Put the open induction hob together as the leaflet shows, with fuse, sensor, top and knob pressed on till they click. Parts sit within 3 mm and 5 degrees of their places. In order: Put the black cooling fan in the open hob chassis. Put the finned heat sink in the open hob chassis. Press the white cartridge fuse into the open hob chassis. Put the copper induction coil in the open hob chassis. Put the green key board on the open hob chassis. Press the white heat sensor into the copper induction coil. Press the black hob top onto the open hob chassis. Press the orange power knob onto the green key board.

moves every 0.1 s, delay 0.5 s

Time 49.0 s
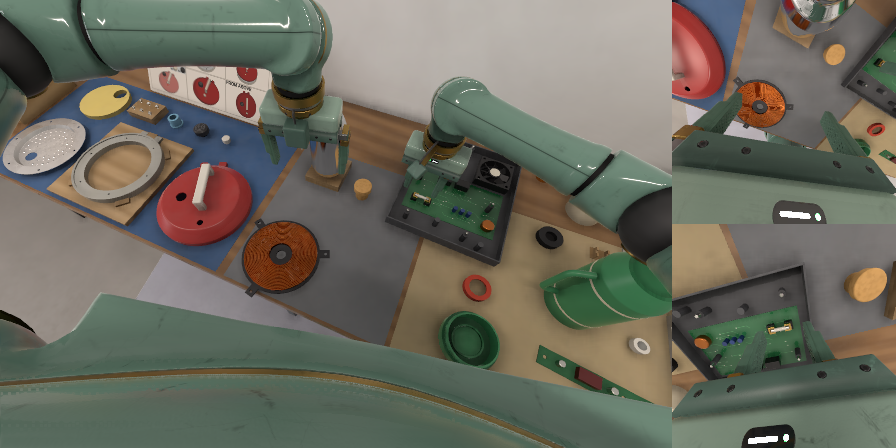C562 R544628340499600500410499543051e592568286 L487598335500600501598500482110e417539318

R454500473500501501500
R455500473499501501504
R454500473499501500500
R454501473500501500505
R455502473500501500500
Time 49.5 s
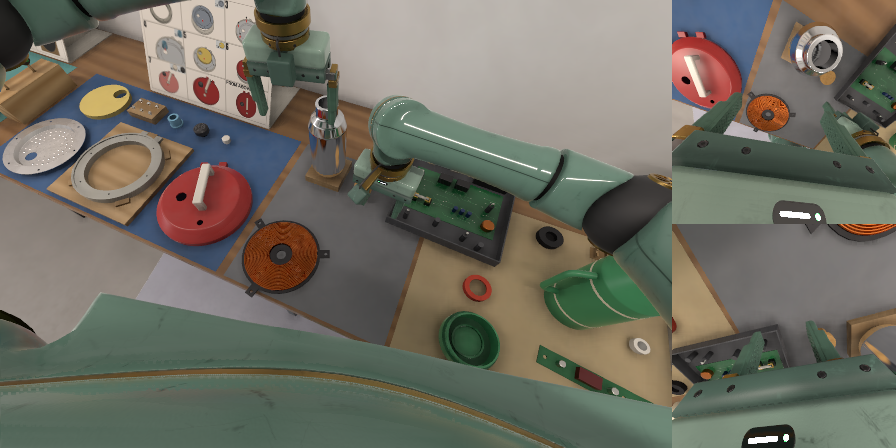C562 R519627326500600500411500545059e582569289 L483586349500600500598500482110e418533318

R459505476500501500500
R470514482
R484523490
R494527495
R499524499
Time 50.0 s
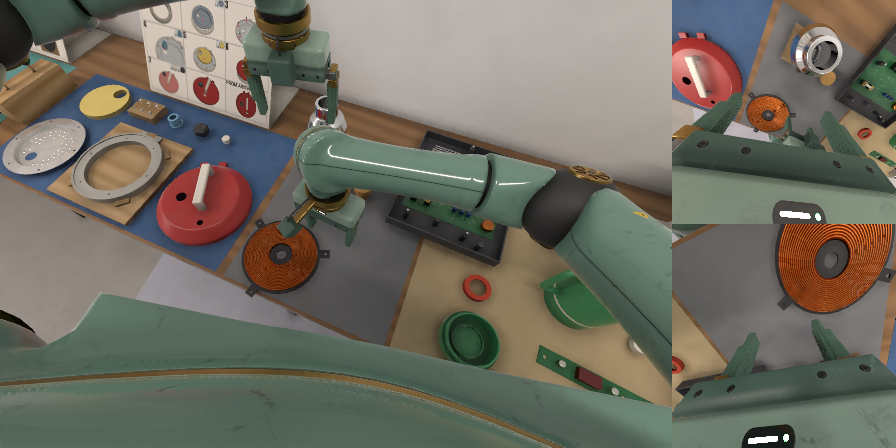C562 R494628310500600500412501547073e564570292 L483586349500600501598500482110e418533318

R500515500
hold
hold
hold
hold
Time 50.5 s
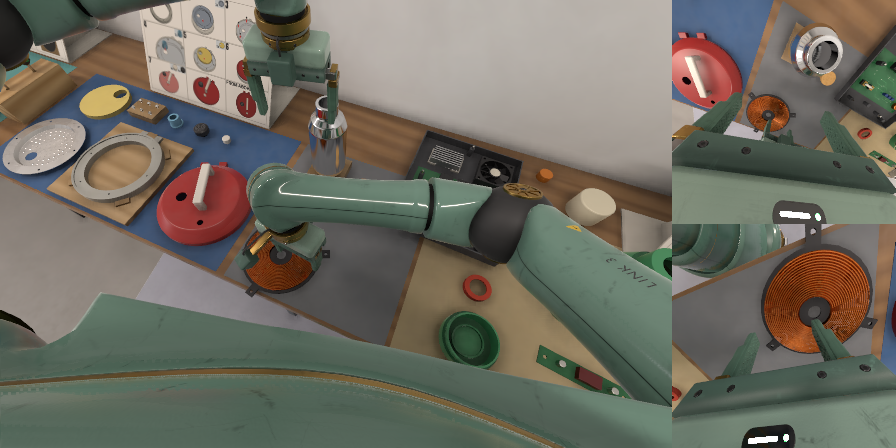C562 R481637302501600499412501548073e551575289 L483586349500600501598500482110e418533318

R500508498501500500500
R500516497
R500512498
R500503499500499501500
hold
hold
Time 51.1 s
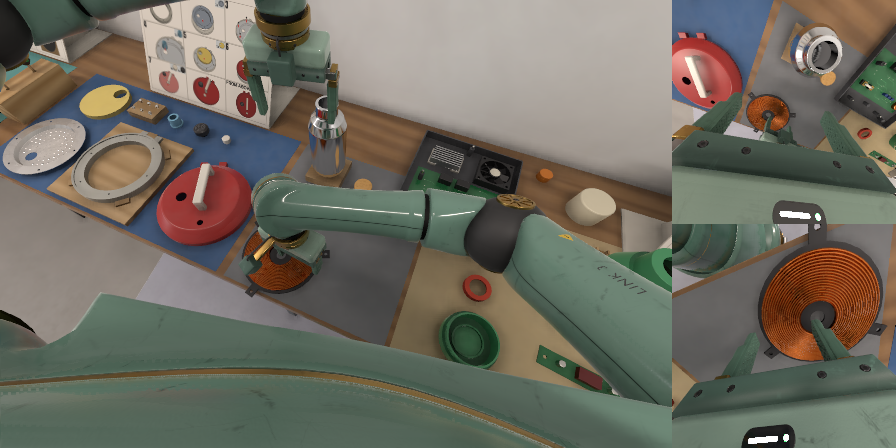C562 R481641302500600500412501548073e551577288 L483586349500600501598500482110e418533318

R500499500500500500460
R500499500500500500460
R500500500500500500460
R500500499500500500490
R501498499500501500490
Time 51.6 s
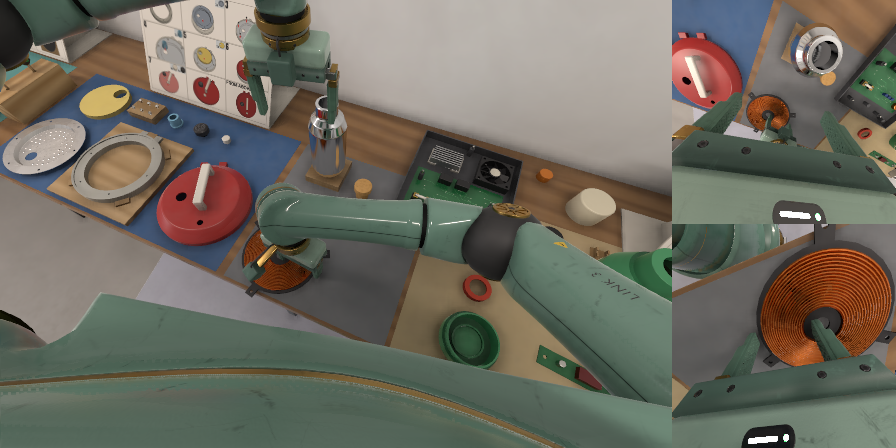C562 R481645302500600500412500547073e551580286 L483586349500600501598500482110e418533318

R502486500500501500490
R505474503500501500500
R518477508500506500500
R532486512500511500500
R540490516500512500500
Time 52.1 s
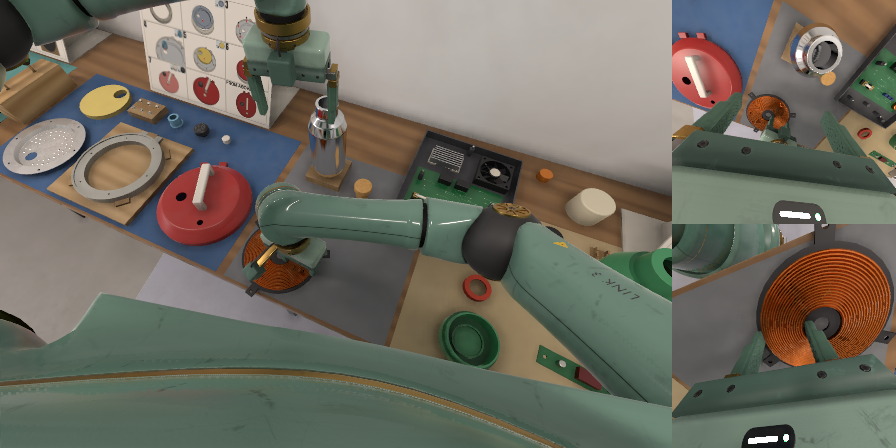C562 R481645302500600500412500547057e551580286 L483586349500600501598500482110e418533318

R541492516500512500500e536497500
R540494516500513500500
R540494515500513500500
R540493516500512500500
R540494516500512500500
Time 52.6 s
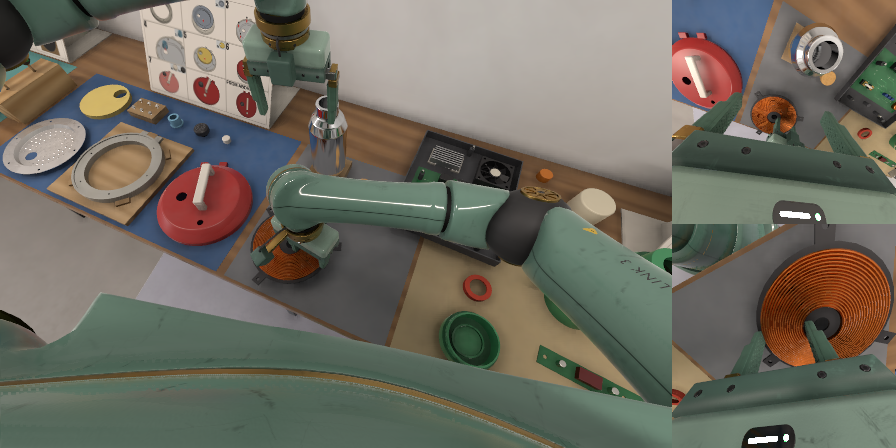C562 R489637305500600500416500555057e560575289 L483586349500600501598500482110e418533318

R540494516500512500500
R539494516500512500500
R540493517500513500500
R539493517500514500500
R539494517501514500500
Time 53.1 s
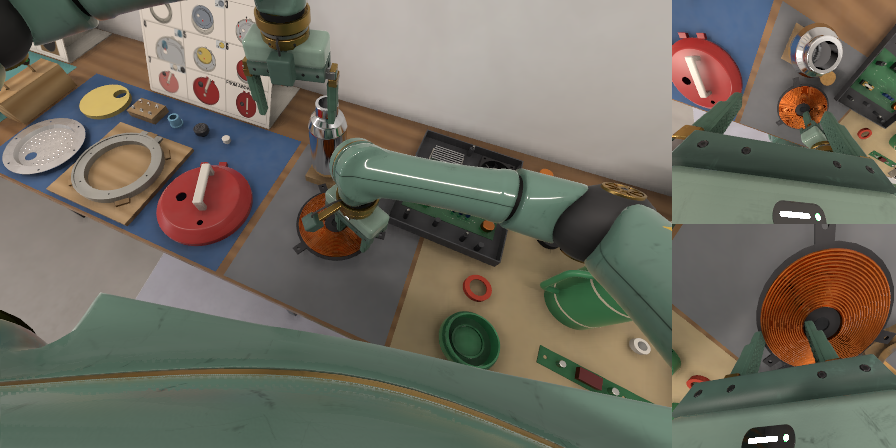C562 R513633315500600500433500574057e582572288 L483586349500600501598500482110e418533318

R539494517501514500500
R539494517501514500500
R540495518501515500500
R540497518501514500500
R539499518501513500500
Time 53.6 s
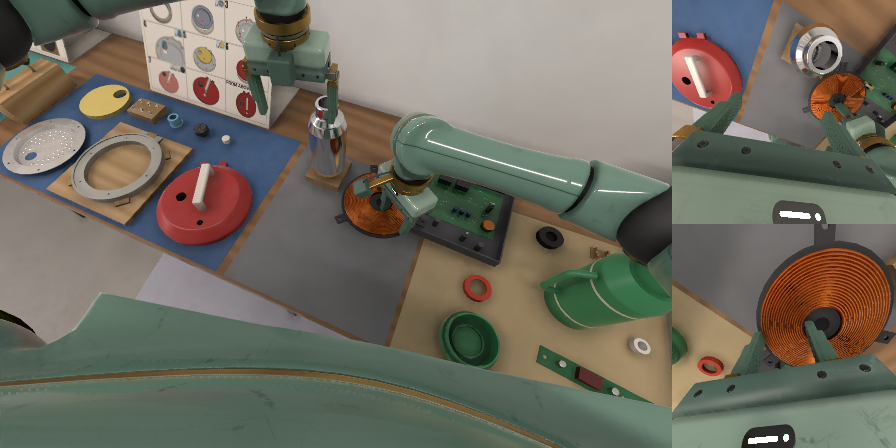C562 R532631323500600499451501587057e593568285 L483586349500600501598500482110e418533318

R536499517501512500500
R535498517501511500500
R533498516501510500500
R531500514501509500500
R523506510501507500500
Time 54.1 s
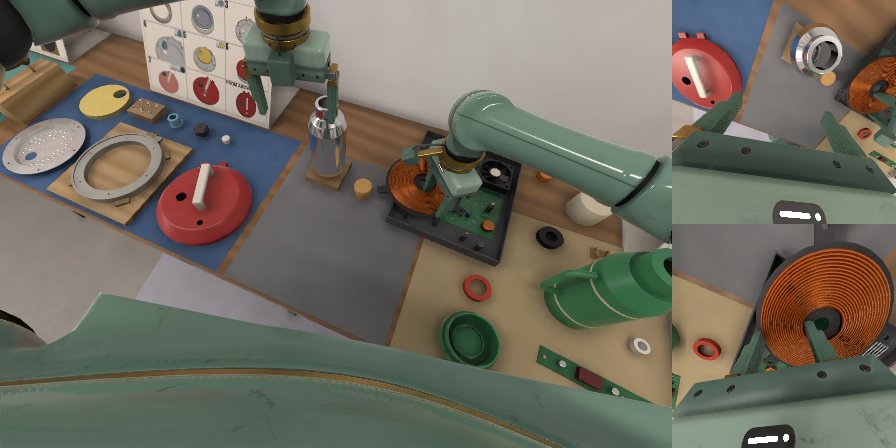C562 R554629334499600499477500597057e603565281 L483586349500600501598500482110e418533318

R513511506
R505508502501501499500
hold
R500499500
hold
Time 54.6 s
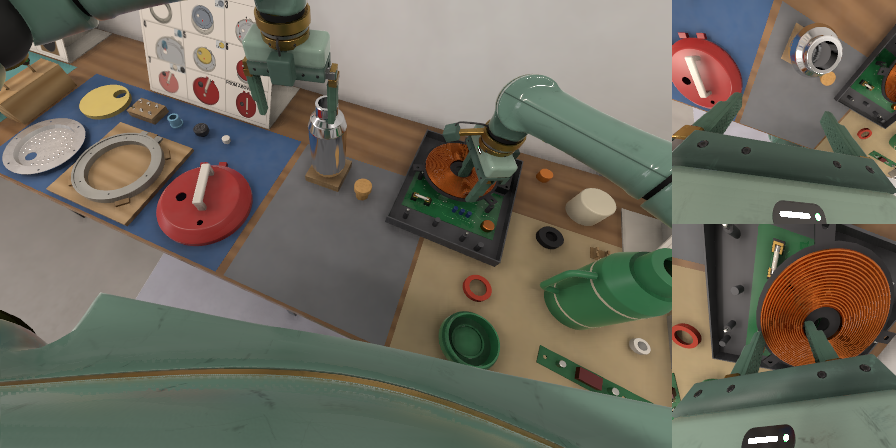C562 R572629343498600500497500600057e606563279 L483586349500600501598500482110e418533318

hold
R499497500
hold
R499499500
R499502500
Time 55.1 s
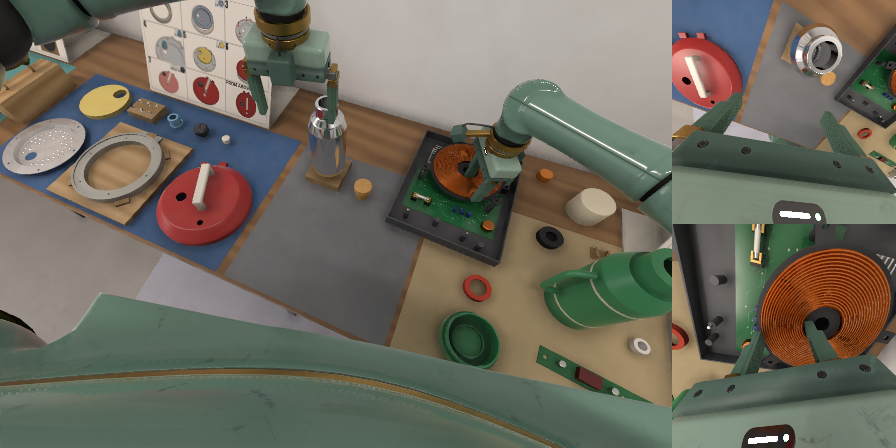C562 R576633345499600500500500600057e606564279 L483586349500600501598500482110e418533318

hold
hold
hold
R500499499
R500501499501499500500
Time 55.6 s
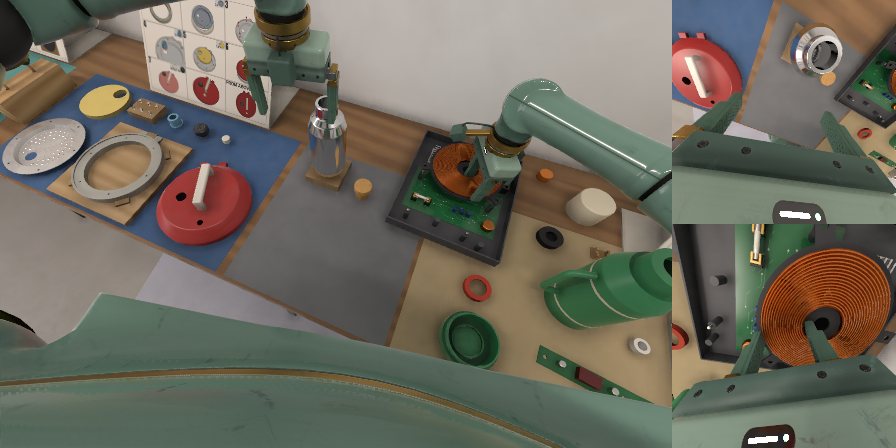C562 R576632345499600500500500600057e605564279 L483586349500600501598500482110e418533318

R500503499
R500503499
R500503499
R500503500
R500504500
R499504500
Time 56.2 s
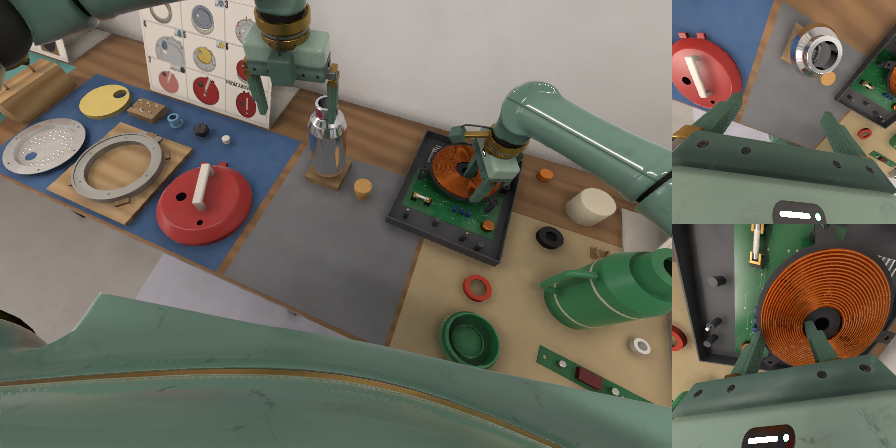C562 R576633345499600501500499600057e605565279 L483586349500600501598500482110e418533318

R499502499
hold
hold
R500500500
hold
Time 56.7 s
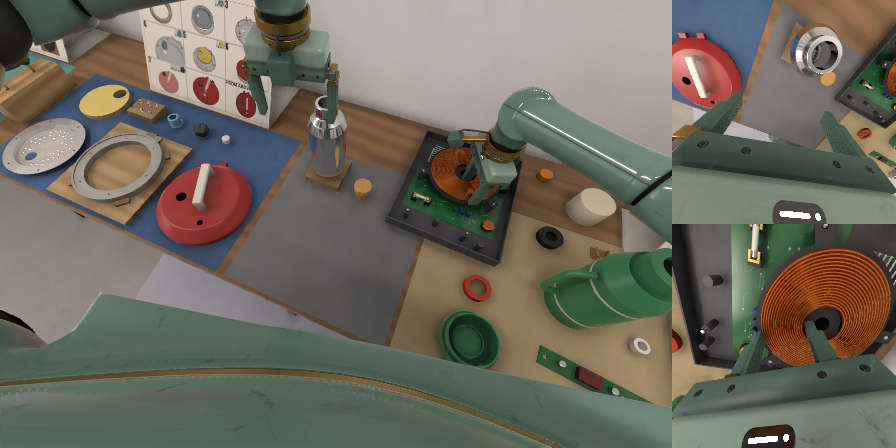C562 R576636345499600501499499600057e605566279 L483586349500600501598500482110e418533318

hold
R500500500500500500514
R500499499500500500513
hold
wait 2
R500485500
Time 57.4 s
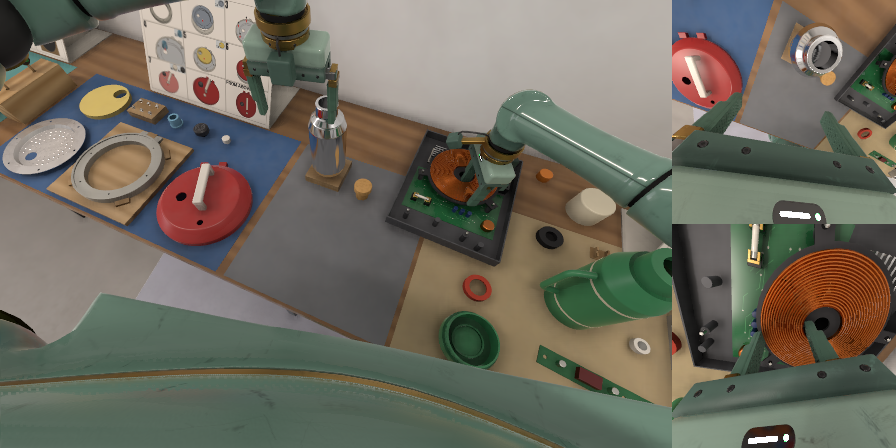C562 R576637345499600500499500600057e604567279 L483586349500600501598500482110e418533318

R499471498500502500497
R496468485500508500507
R493473470500515500495
R490484458500520500500
R488496452499524500494
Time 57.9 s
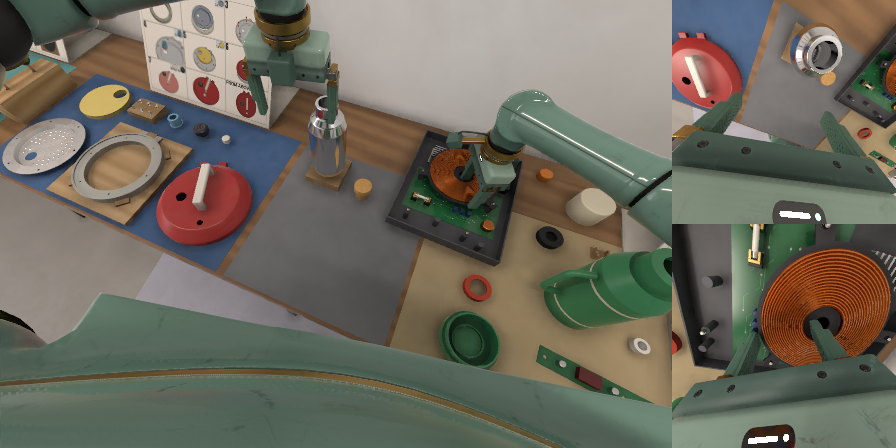C562 R576636345499600500499500600070e604566279 L483586349500600501598500482110e418533318

R487502448499527500500
R488502448499527500495
R488502447499527501500
R489502447499527501494
R494502447499528501500
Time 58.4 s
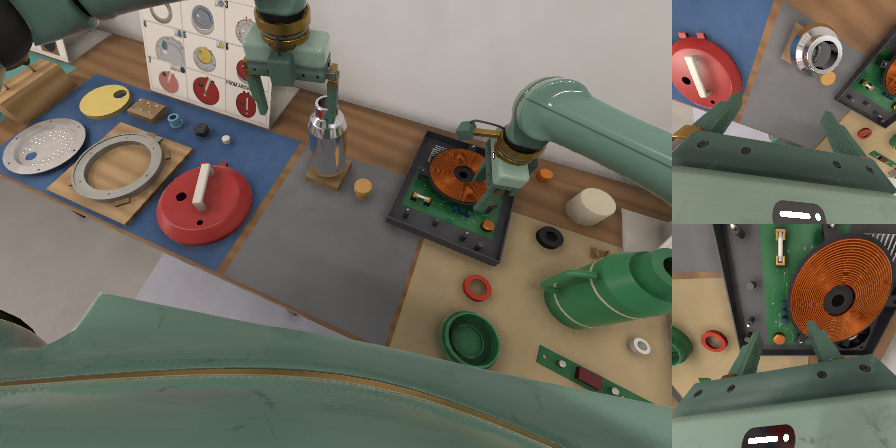C562 R572623331500600502524498597056e614560273 L483586349500600501598500482110e418533318

R500502447499529500500
R509503448498531500500
R518502451499531501500
R527502454499531501500
R534502459499529500503
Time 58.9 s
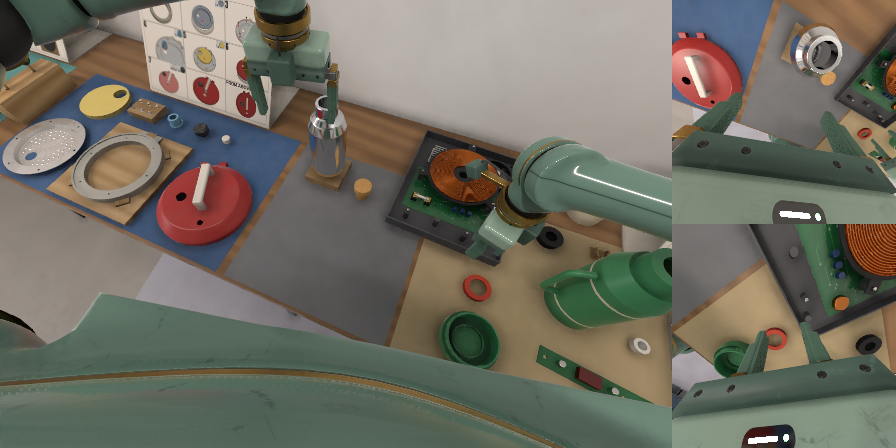C562 R567624303500600502568498573046e624559261 L483586349500600501598500482110e418533318

R538502464499527500500
R540501467500526500497
R541501467500526500500
R541501467499526500500
R541502468500526500500
